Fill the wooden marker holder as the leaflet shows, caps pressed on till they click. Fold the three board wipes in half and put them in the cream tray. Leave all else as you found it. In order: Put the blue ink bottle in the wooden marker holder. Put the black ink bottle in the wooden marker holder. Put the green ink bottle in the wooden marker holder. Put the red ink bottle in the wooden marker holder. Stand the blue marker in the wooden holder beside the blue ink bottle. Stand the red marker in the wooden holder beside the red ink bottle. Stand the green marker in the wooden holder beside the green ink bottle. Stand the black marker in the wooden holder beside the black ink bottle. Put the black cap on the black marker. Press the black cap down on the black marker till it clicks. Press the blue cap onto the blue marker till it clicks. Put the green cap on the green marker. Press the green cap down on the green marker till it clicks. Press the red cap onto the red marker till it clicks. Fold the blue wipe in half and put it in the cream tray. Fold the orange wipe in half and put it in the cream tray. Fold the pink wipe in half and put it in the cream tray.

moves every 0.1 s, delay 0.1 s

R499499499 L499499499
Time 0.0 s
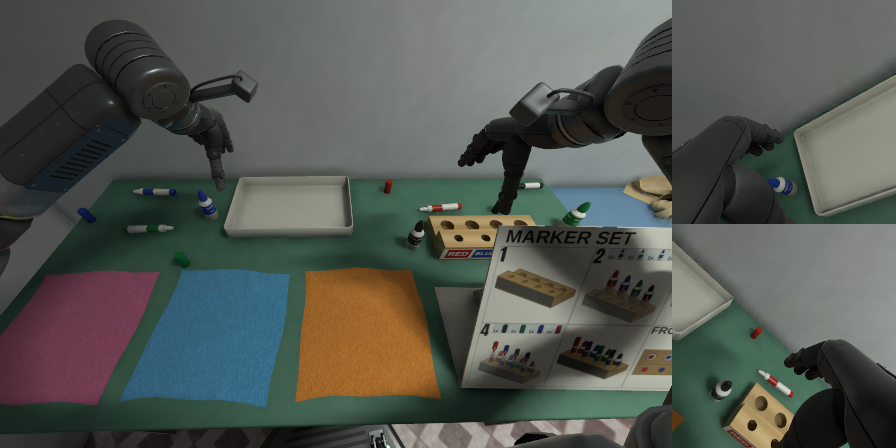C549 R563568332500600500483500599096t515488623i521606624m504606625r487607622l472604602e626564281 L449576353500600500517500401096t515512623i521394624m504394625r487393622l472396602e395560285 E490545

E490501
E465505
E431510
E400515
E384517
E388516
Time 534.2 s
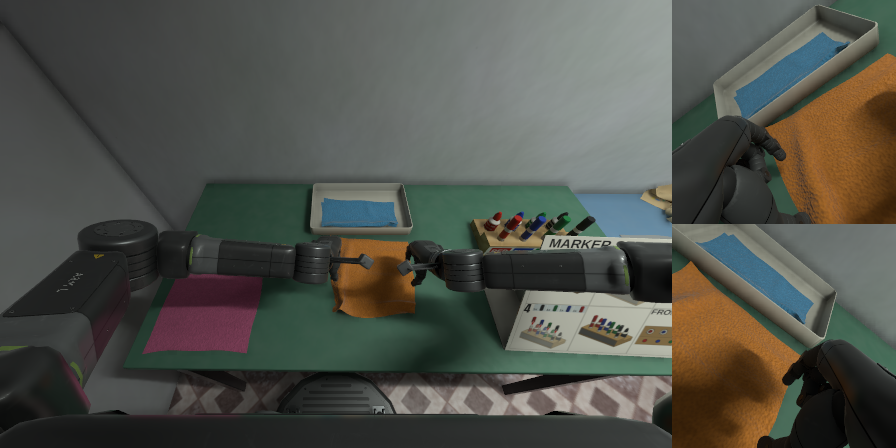C552 R552656333492600500495500600038t515510624i515583625m506543574r490540566l479539559e621569283 L502656337512599499491500400039t515490624i515416626m506456574r490460566l479461559e417589304 E500552

hold
R499500500501501500500 L499500499
R500501500501502500500 L499501500
R500503500500503500500 L498503500500500499500
R500505500500504500500 L498505501
R499508500500505500500 L497507502500500499500
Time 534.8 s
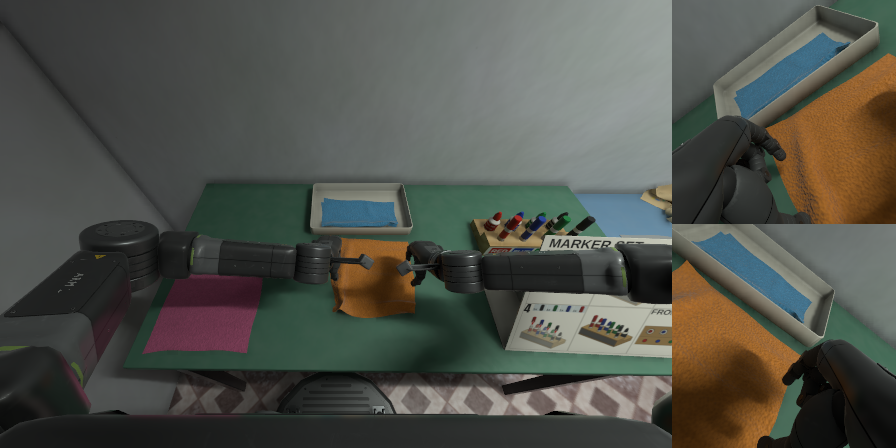C552 R552658334492600500498500600038t515510624i515583625m506543574r490540566l479539559e620571284 L502657337513599499491500400039t515490624i515416626m506456574r490460566l479461559e417589304 E500552

R500510499501505501500 L498507502e500500500
R500510499 L498507501500500499500
R500510499500502500500 L499507501
R499509500 L499508500
R499508499 L499508500
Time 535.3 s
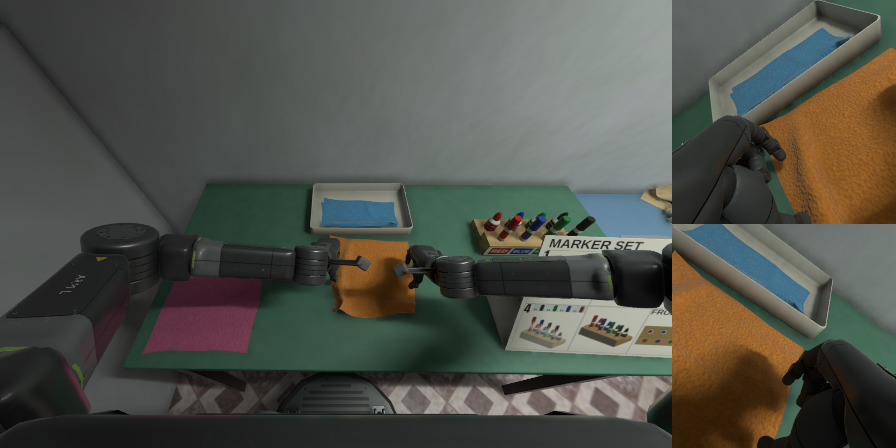C552 R552663334492600501504499600038t515510624i515583625m506543574r490540566l479539559e619575284 L501662338514599499491500400039t515490624i515416626m506456574r490460566l479461559e417591303 E500552

R499505499 L499507499
R499502499 L499506499
R499500499 L499504499
L499503499
hold
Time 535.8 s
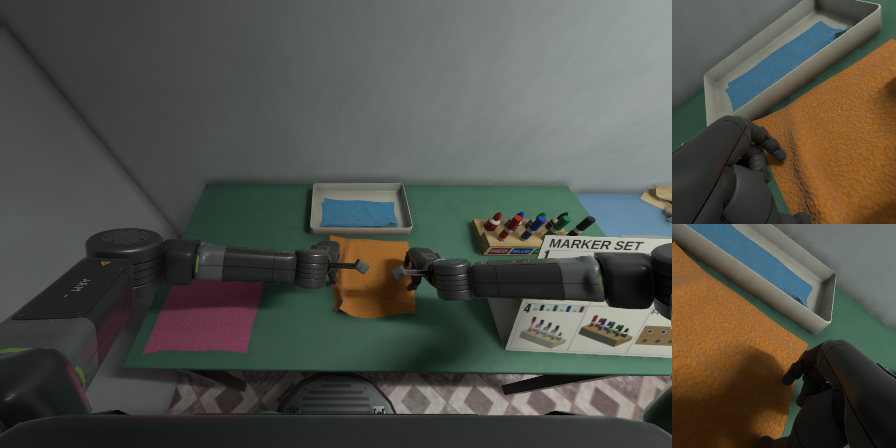C552 R552665334492600501504499600038t515510624i515583625m506543574r490540566l479539559e618576284 L501665339514599499491500400039t515490624i515416626m506456574r490460566l479461559e417592302 E500552

hold
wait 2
R499500499 L500500499
R499502499 L500501499
R499503499 L500501499
R499503499 L499501499
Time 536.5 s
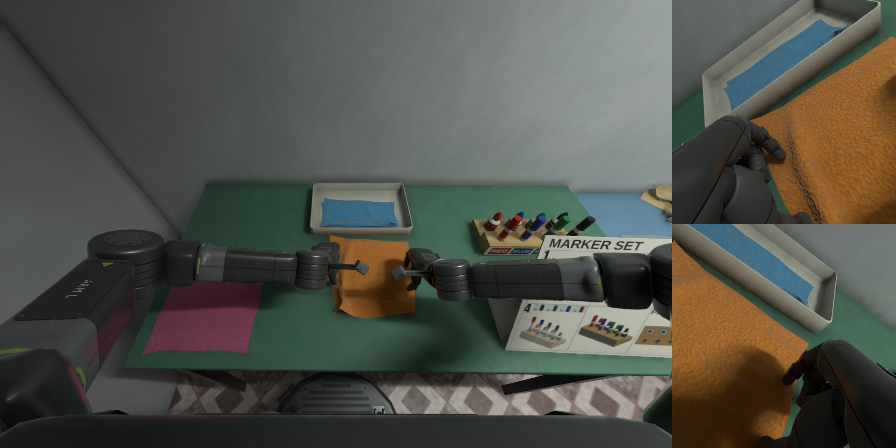C552 R552666334492600501504500600038t515510624i515583625m506543574r490540566l479539559e618576285 L501666338514599499491500400039t515490624i515416626m506456574r490460566l479461559e418593302 E500552

R499503500 L499501499
R499504499
L500501499t500499500
R500503498 Lt500495500i500505500m500500499r500500499l500500499
L500502500t500491499i500509499m500500497r500500497l501500497
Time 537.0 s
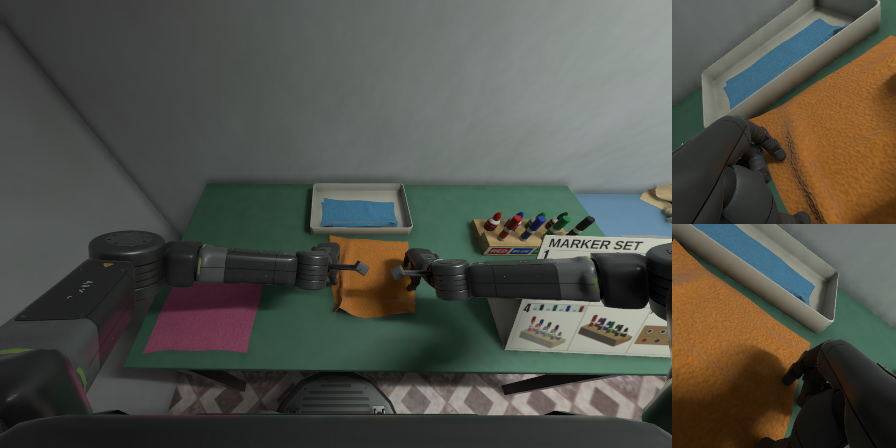C552 R552666334492600501504500600038t514509624i515583625m506543574r490540566l479539559e618576285 L502666339514599499491500400038t515489624i515416626m506456574r490460566l479461559e418593302 E500552

R500502499i501501500 L499502500
Rt502501500 Lm500500497r500500497
Lt501493500m500500497r500500497l500500498
Rt502501500 Lm500500497l500499498
Lt501495500i500499500r500499498
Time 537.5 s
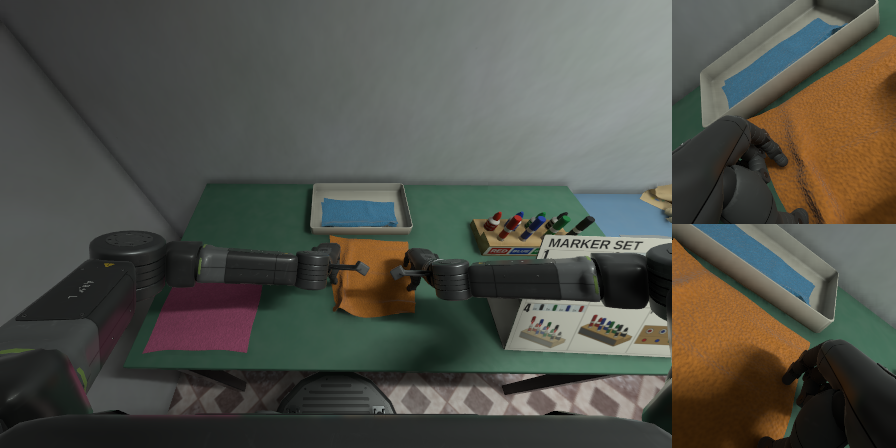C552 R552666334492600501504500600038t515510624i515583625m506543574r490540566l479539559e618576285 L502666339514599499491500400031t514486624i515425625m506456569r490460562l479461556e418593302 E500552

Rt502502500 Lm500501500r500499500l500499500
Lt501496500m500500501l500500501
R500503499 Lt501500500i500496500m500500503r500500502l500500502
Rt502502501 Lt501504500i500492500m500500505r500501503
Ri500500501 Lt501505500i500492500m500500505r500501503l500500502
Lt500505500r500500502
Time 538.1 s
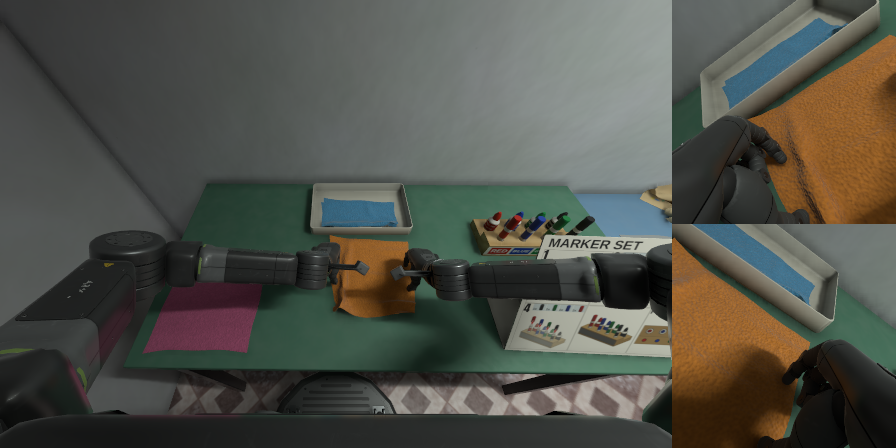C552 R552666334492600501504500600038t515510624i515584625m506543574r490540566l479539559e618576285 L501666339514599499491500400036t515488624i515418625m506457573r490460564l479460557e418593302 E500552

R499503499i499500500 Li500498501r500500502l500500502
Rt501501500 Lt500505501
R499502499t501506499i500494499m500500499r500500499l500500499
R500502499t501513499i501487499m500500497r500500497l501500497 Ll500501501
R500502499t501515499i501486499 Lt500505500
Rt501512499i501490499m500500497r500500497
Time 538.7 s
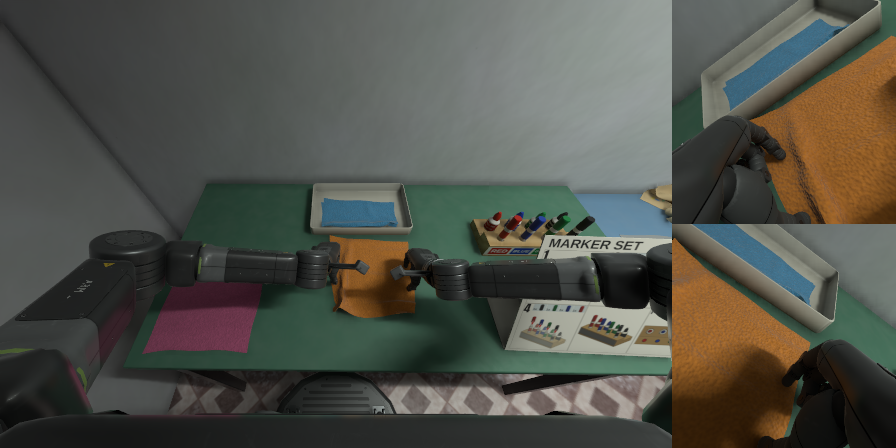C552 R552666334492600500504500600032t515513624i515577625m506543573r490540564l479539558e618576285 L501666339514599499491500400039t515490625i515416626m506456574r490460566l478460559e418593302 E500552

R500503499t501509499m500500497r500500497l501501497 Lt500506500
Ri500499500m500500497 Ll501500500
R500502501t501506500i500501501m500500497r500501497 Lt500506499
Rt501505500r500501499l500501499 Lt500506499
Rl500500501 L499503498499501500500t500506499
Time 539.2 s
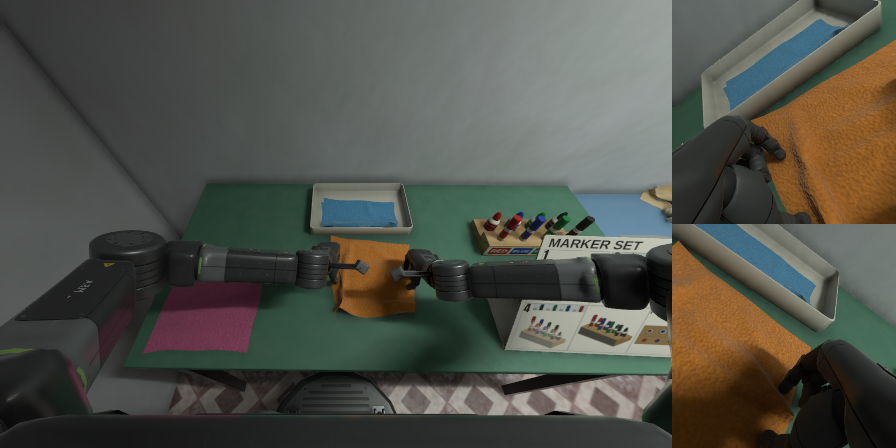C552 R552666334492600500504500600026t515516624i516570625m506543568r490540560l479540554e618577285 L501666339514599499491500400039t515490625i515416626m506456574r490460566l479461559e418593302 E500552

Ri499502500m500500502r500500502 Lt500506500
R500502500500500500500l500499502 L499502498498500500500t500506500
Rm500500503r500500502l500499502
Rm500500502r500500502 Lt500495500i500504500
R501502501t501504500m500500502l500500502 L500503499t500486500i500510500m500500497r500499498l500500498
